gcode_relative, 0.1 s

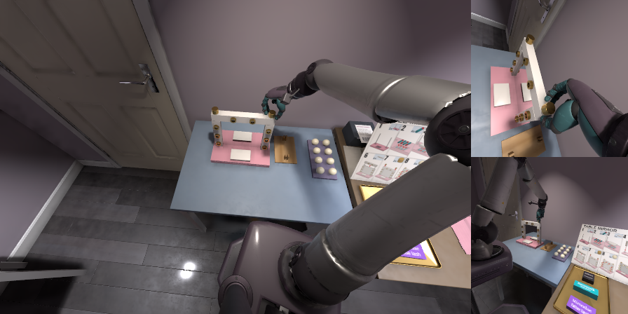R 529 227 260, 0 -2 -100, 42 91 -2, 31, tips 15 24 124, 24 70 125, 6 70 125, -10 40 61, -22 40 54. Base. Camera 6 179 745, 49 19 -85, 36 -93 0

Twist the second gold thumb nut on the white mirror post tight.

G91 G1 X0.2 Y0.3 Z-0.4 A-0.1 B-0.1 C12.2 S31.8
